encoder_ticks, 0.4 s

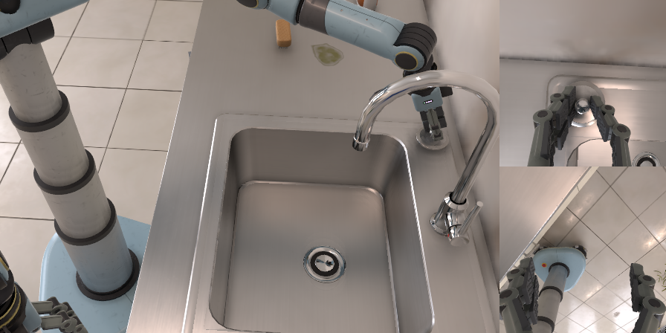R joints 30 0 86 0 -115 0, 516 -241 1025, 0 0 -100, 0 -100 0, 104. L joints 37 29 43 12 -62 28, 583 602 946, 30 30 -90, 72 -70 1, 20. Torso joints 628. Camera 900 -191 1726, -49 42 -76, 66 76 0
2384,2048,3026,2048,736,2048,104,2473,2382,2541,2182,1343,2371,20,628

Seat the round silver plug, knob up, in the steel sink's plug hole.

2385,2047,3024,2047,737,2048,104,2448,2404,2661,2200,1245,2388,11,628
